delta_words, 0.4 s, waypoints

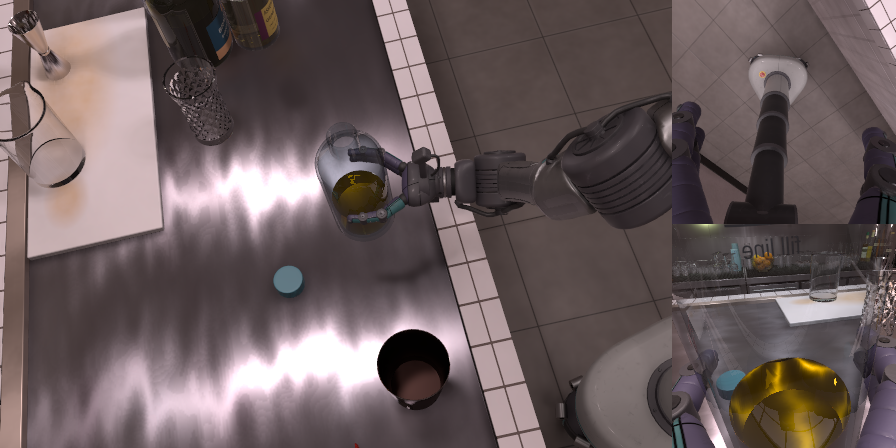R -73 769 442, -100 3 3, 3 -6 100, 73, tips 0 -41 96, 8 43 97, -8 43 97. L 340 518 94, 0 100 0, -83 0 56, 83, tips 0 50 96, 8 -49 97, -8 -49 97. Camera 1833, -11 88 45, 99 13 0

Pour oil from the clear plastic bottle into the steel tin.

R right 24 up 6 near 35 tipaway 14 ccw 3 tipright 7 close 15t500523501i500479501m500479501 L right 0
